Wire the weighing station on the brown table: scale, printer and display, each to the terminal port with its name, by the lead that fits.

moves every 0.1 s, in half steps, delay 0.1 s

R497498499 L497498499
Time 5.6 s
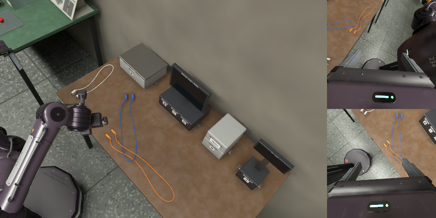C558 R447715364493591540598499519110e414673272 L357712417555560442454464419110e249702445

R497494499 L497494499
R497482499e503482501 L497482499e500482500
R497464497e503464501 L497466497e500466500
R497452497e501454502 L497454497e503456501
R497448497e500452504 L497450497e503454501
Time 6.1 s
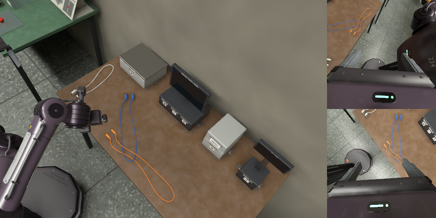C558 R447708364493591540598500519110e414667272 L357705417554560442454464419110e249696445

R499452498e502456504 L497452499e503456501
R497460499e503460503 L499458498e503460501
R497462499e503462501 L499462498e503462501
R497462499e503462501 L497462499e500462500
R497470499e504466500 L497470499e498466501
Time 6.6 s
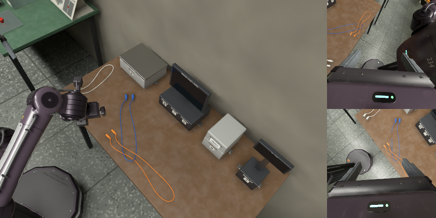C558 R447697364493591540598499519110e414658273 L357694417554560442454464419110e249687445

R497484499e506480498 Le498480501
hold
hold
hold
L497496497
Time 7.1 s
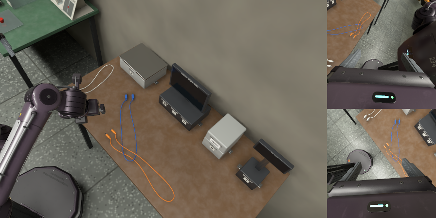C558 R447695365493591540598500519110e414653272 L357691417554560442454464419110e249682445

R497498497
B505497495
B513491486
B523483476
B532477467
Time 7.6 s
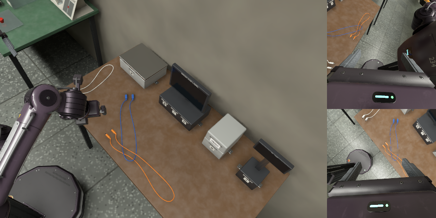C558 R449694363495591541599499516110e415653272 L361691418553560440451464420110e254682448

B539472459
B544467454
B547465451
B548464449
B546465450
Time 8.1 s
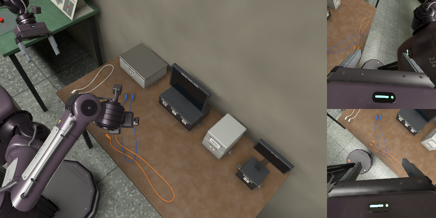C558 R483695354501591541600500497110e431653270 L407691424541560431437464431110e307682474

B543467454
B538472459
B531477466
B523483475
B514490485
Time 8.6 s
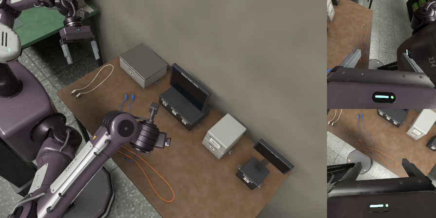C558 R506695341507591540599500483110e441653266 L441691422530561426428464441110e348682486

hold
hold
L492498501
hold
hold
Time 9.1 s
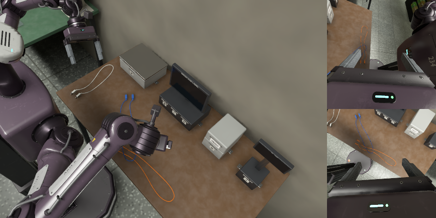C558 R505694340508591540598499482110e442653266 L440691421530560426427464441110e351682487

hold
hold
hold
hold
hold
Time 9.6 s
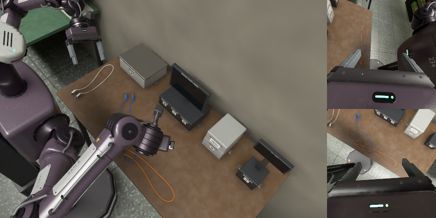C558 R506695340508591540598500482110e442653266 L442691421529560426427464442110e351682487

R492516523506496504460 L500506500496498500460
R488536548513492510460 L506512500491494499460
R482552566519488514460 L510516498489492500460
R476560577521484515500 L507518497487492499500
R472562583522484517460 L507520495485490500500
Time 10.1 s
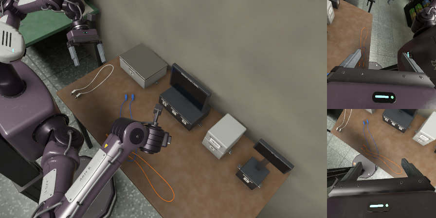C558 R503706354495586551599511492092e453664263 L444695421533554423430459441097e349687487

R472564583521486515460 L507522497485490500460
R474564582520488511460 L510524498484488498460
R476564582515488509467 L511526500484486498461
R477564581510490504500 L510526498483488501500
R477566581508492503500 L513528499484488502500
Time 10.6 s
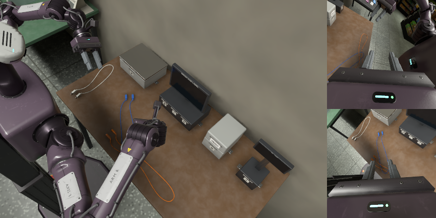C558 R497722375480576562597522505030e467673265 L447701421542543420437451440032e344694486

R479568580507494501500 L513530499486484504500
R480568578504494500500 L513532499488484503500
R480568578500496496500 L512532497489484505500
R482570577497498493500 L513534499490482506500
R482570577492500490500 L513534501492482506500
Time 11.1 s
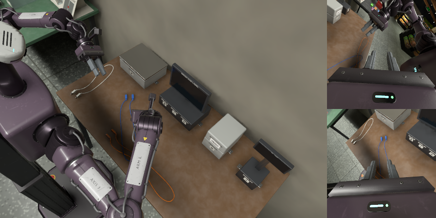C558 R492741397476574563597521512030e489687278 L451710420551535422448441439029e339700485

R482570577491500489500 L513534501494482507500
R484570576489500489500e546578604 L513534501497482508500
R484570576488502488500e535566611 L513534501497482508500
R484570576485502485500e528556614 L513534499499482507500
R483572574482504484500e517552623 L511536500501480508500
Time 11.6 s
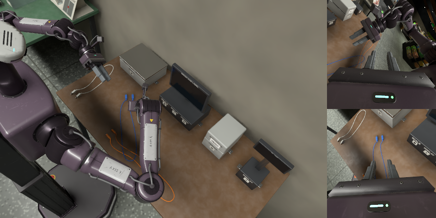C558 R487763421484583554599512510030e505713311 L456721421563537431465434433029e338704484

R485570573482504484500 L512534502501480508500
R485570573482504484500 L512532502501482508500
R486570575484502487500 L511532500503482507500
R486570575489500489500 L511532500503482507500
R483568574493498494500 L511530500503482507500
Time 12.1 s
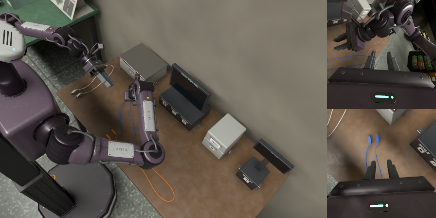C558 R484781441495591541600502508030e504721337 L460730421570542443481434428029e338706483

R483568574497496497500 L511528500504482509500
R486566575 L509524501505484507500
R486562571502496499500 L508520499504488505500
R487550557502496499500 L506516498502490506500
R493536540502498499500 L504514498502492504500
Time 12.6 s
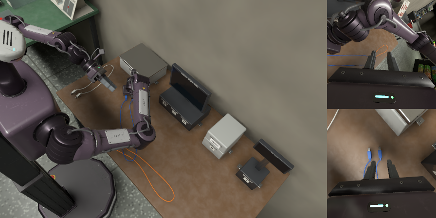C558 R479801463496592539599500512030e494727362 L463737422575549455497435424029e342709484

R499518518 L501508497
L500502496503498501500
R500498496
L500498496500500500500
hold
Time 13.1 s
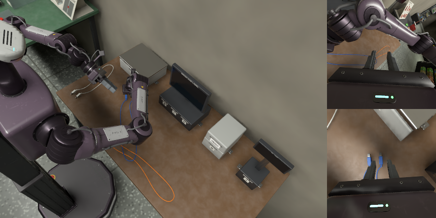C558 R478803465496592539599500512030e492727365 L463738422575550457499436423029e343710484

L500498500
hold
hold
R500496496 L500498496
hold
hold
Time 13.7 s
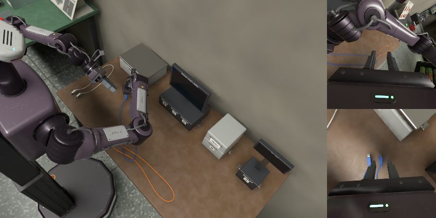C558 R478803465496592539599500512030e492727364 L463738422575550457499436424029e343710484

hold
R495514513
R491528530501500502500
R489536531
R494538522
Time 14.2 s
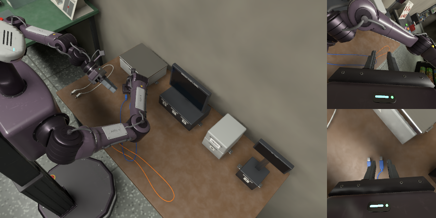C558 R477807470495592539599501512030e489728368 L463738422575550457499436423029e343710484

R497534508502500499500
R499528498
R500516496
hold
hold
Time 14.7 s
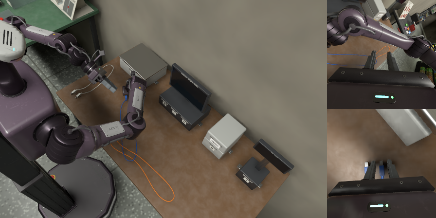C558 R477815472495592540599500512030e485730372 L463738422575550457499436423029e343710484

hold
R499498498500500500470
hold
hold
hold
hold
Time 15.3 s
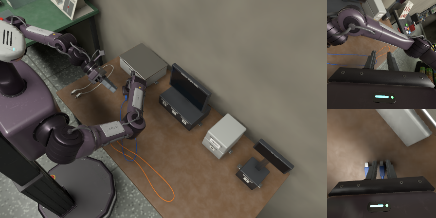C558 R477815472495592540599500512016e485730372 L463738422575550457499436424029e343710484

hold
R500484496 L503504497500496500500
R500460496 L511514495502490499500
R506440489502504506500 L517522495503484501500
R515432474505510513500 L520528496503480501500
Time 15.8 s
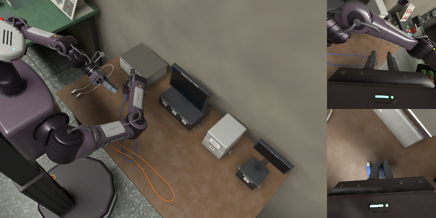C558 R477808471494591540599502511012e488728370 L465741422578550463505436423029e345712483

R524442464508514520500 L524532494503478501500e528518499
R526464459509518527500 L526534496504476500500e533524497
R527480456510520528500 L525534498504476500500e533532491
R527486456510520528500 L523536497503476501500
R526486459509520527500 L523536499504474500500
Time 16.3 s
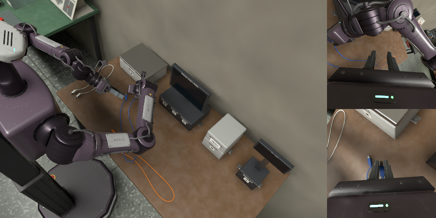C558 R485798461481585550597524495012e496730351 L472751422584552482522438424029e353720481

R526486459511520526500 L523538499505474502500
R528486458511520526500 L524536496504474500500
R529486460510518528500 L524536496504474500500
R527486461510518528500 L523536499503474501500
R527486461511520526500 L522536500503474501500
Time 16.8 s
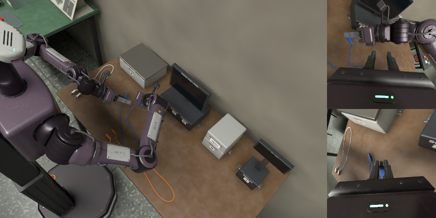C558 R492794450471573562585549481012e498733334 L480761422584553505541442430029e363730476

R527484461511520526500 L521536498504474500500
R528484458509520527500 L523536499504474500500
R529486460509520527500 L527540502504476500500
R529486460511520526500 L532542504504478500500
R529484460511520526500 L535542507502482499500
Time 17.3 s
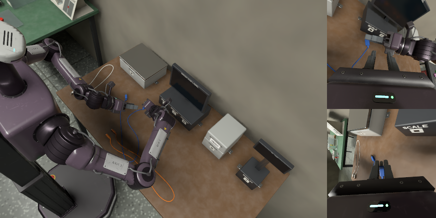C558 R501790439468559574565571472012e496734318 L488773422580554527557445439029e382731471

R529484460509518527500 L535538507500486500500
R525486466509516522500 L530532509500490500500
R517490473507512517500 L525526509
R508494484504508509500 L516516506
R504496494 L505506502
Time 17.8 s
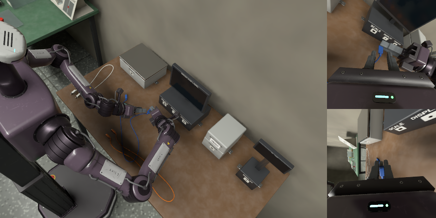C558 R507788430469548582546583469012e493734309 L496781424578554533562445444029e388734465

hold
R496498502500500500500
hold
hold
L496498500
R494498502 L494498500
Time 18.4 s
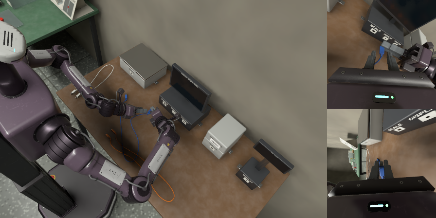C558 R508788430469547582546583469012e493734309 L496782424578554533562445444029e388735465

hold
hold
hold
L511512500502500499500
L525524503
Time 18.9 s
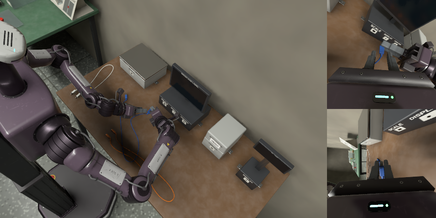C558 R507788430469547582546583469012e493734309 L496782424578554533562445444029e388734466

L529528503
L525526503500498500500
R496498500 L513516499
hold
hold
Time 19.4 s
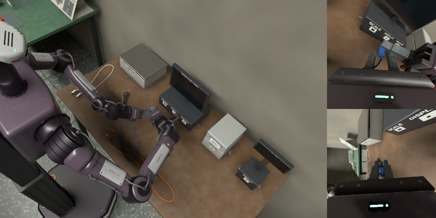C558 R507788430469547582546583469012e493734309 L503788425578553534562445444029e392737461

hold
L498498501500500500470
hold
hold
hold
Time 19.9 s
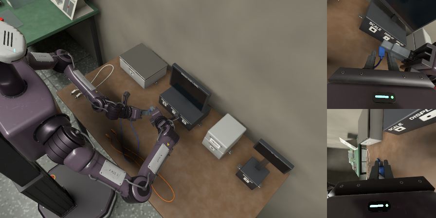C558 R507788430469547582546583469012e493734309 L503788425577553534562445444027e392737461

L496498500
hold
hold
hold
R497498499500500500518
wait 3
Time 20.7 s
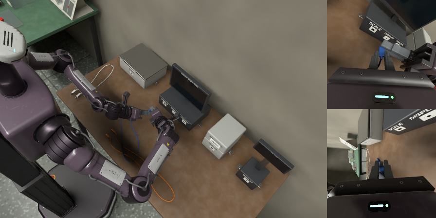C558 R507788430469547582546583469012e493734309 L503788425577553534562445444014e392737461

hold
hold
R501494497
R508490494
R513486490
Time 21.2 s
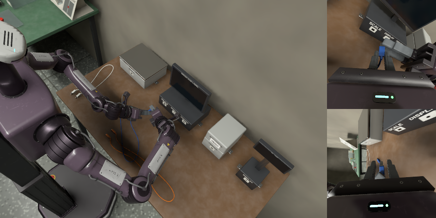C558 R508787430469547582546583469030e493734309 L503788425577553534562445444014e392737461

R513486490
R515486489 L499502503503502503500
R516484487 L503510507509502511500
R518482486 L506516515512504519500
R521482483 L510520520516506524500
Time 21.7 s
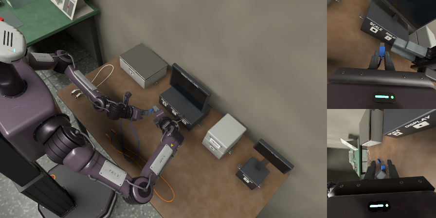C558 R513783427469547582546583469030e494731307 L504790426575556535564452441014e393737460

R522484480 L509524522520506526500
R522482480 L509524522520506528500
R520484481 L510526524520506528500
R516488482 L513526525520506528500
R512490486 L518528532518504527500
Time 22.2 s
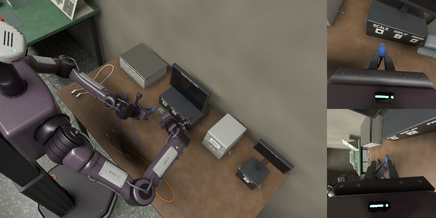C558 R520779421469547582546583469030e496727305 L508798433559567544569485430014e399739453

R510492487e499502503 L528534540516504524500
R510492487 L532534541511504517500
R510494487 L532524534505502507500
R507494491 L521512524
L507502512
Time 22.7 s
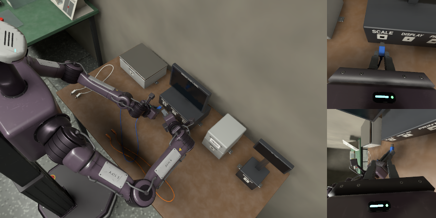C558 R523778418469547582546583469030e496726304 L517806443551571549569501427014e407737445

L499498503
hold
R497498499500502500500
R497498499
hold
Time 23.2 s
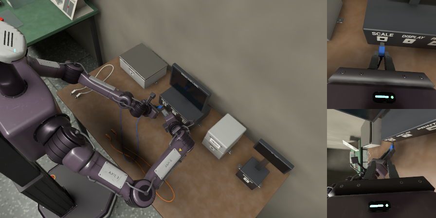C558 R523778418470547583546583469030e496726304 L517806443551570549569500427014e407737445

L500496504
L507496512
L511496515
L510496513
L508496510
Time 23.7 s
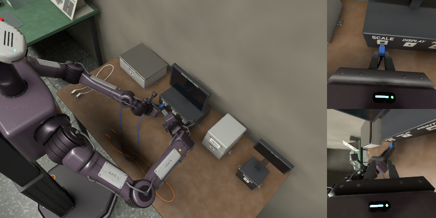C558 R523778418470547583546583469030e496726303 L519806445551570549569500427014e409736444

L507496512499498498500
L508496514
L509496516
L508494518
L512494523503498497500
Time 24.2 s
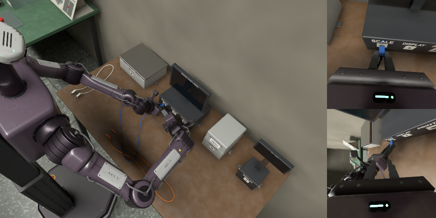C558 R523777418470547583546583469030e496726304 L520806447551571549569500428014e410736443

L512494523
hold
L503496512
L498498501501500497500
L496500495501502497500
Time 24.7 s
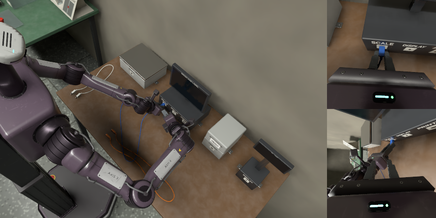C558 R523778418470547583546583469030e496726304 L521806448551571549569500428014e411735442

hold
hold
hold
L497498497501500502515
hold
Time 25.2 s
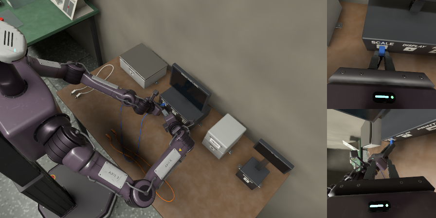C558 R523778418470547583546583469030e496726304 L521806448552570550569500428014e410735443

L497498497498502501500
hold
hold
hold
R488500507498496496500 L492486497
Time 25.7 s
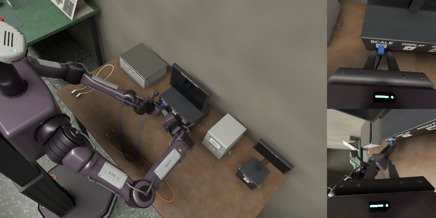C558 R523778418470547583546583469030e496726303 L521806447551571549569500427029e410735442

R473506518495492489500 L485466489
R458510530494488481500 L470448486499500498500
R447512539492482475500 L454438489498498494500
R439516545489480474500 L442440496496498491500
R432524550488480472500 L436442498493498488500
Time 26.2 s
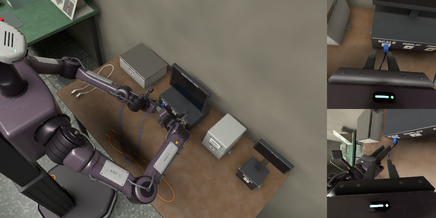C558 R515779424468556577561574471030e497726307 L513796447552570549570499428029e404736451

R428530552488480472500 L432448502489496485500
R428532552488480470500 L428454508488496481500e419506549
R440520549490482470500 L415476531491494484500e410498550
R444516543488480470500 L413480536491494484500
R444516543488480472500 L415480535490494482500
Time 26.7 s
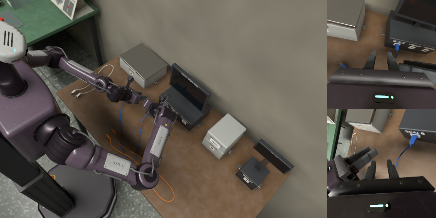C558 R498786438471571564583552479030e499729319 L492786452561565545570482431029e381737467

R444516543490480472500 L415480535490494482500
R442514544490480472500 L415478535491496484500
R442514544488480472500 L414478534491496484500
R443520545488480472500 L416480533491496484500
R443528545490480472500 L419480534491496484500
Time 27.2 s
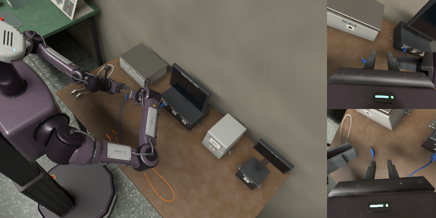C558 R481791452482585550597524495030e498730343 L466780463570559542569463437029e351723480

R444536543491480473500 L421480533491494484500
R448544541491482473500 L422480530491494484500
R456542534493484477500 L433482526492496486500
R465532525495488483500 L449486519495498489500
R480520515497492488500 L469492509498498494500
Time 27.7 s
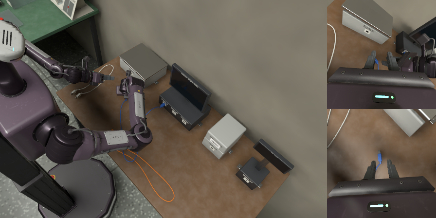C558 R469802462494591541600503509030e493731359 L448775471575552540565450443029e332714479

R493508503 L488496503
R501500497500500500500
hold
hold
hold
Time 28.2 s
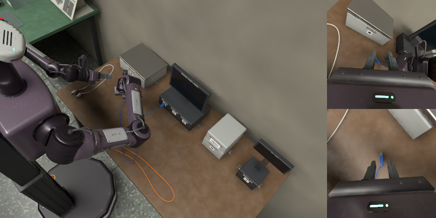C558 R468804464496591540599500511030e490731363 L446775472575552540565449444029e327711478

hold
R500498496 L500500496
hold
L500500496
hold
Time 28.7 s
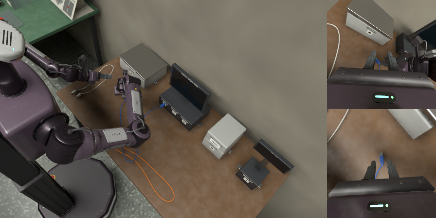C558 R468803464496591540599500512030e490731363 L446775472575552541565449444029e327711478

hold
R497512514
R496526532
R495532535
R497534525
R498534510
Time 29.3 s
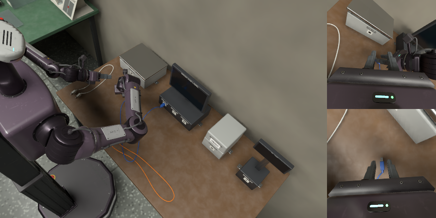C558 R467810470496592540599500512030e485732370 L446775472575552541565449444029e327711478

R499528498
R500514496
hold
R499500498
hold
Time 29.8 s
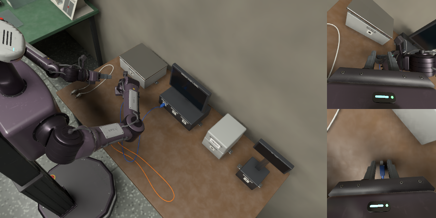C558 R467815471496591540599500511030e484733370 L446775472575552541565449444029e327711478

R499498498500500500470
hold
hold
hold
hold
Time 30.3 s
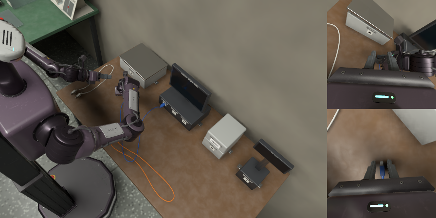C558 R467815471496591540599500511029e484733371 L446775472575552541565449444029e327711478

hold
hold
hold
R500494496501500502500
R500468496 L501500491
R499444498502502506500 L501504487503500501500
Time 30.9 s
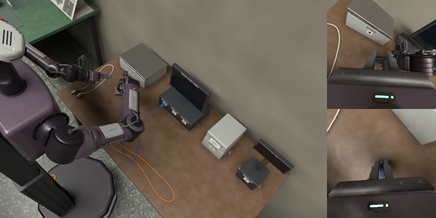C558 R467812471495591540599500512012e485732370 L446775472575552540565449444029e328712478

R498442501506510515500 L501506487505498502500
R495452504509516527500 L499506487
R493464505511516532500 L499504487503498501500
R493472505513516531500 L501504487503498503500
R493478505513518531500 L504508490
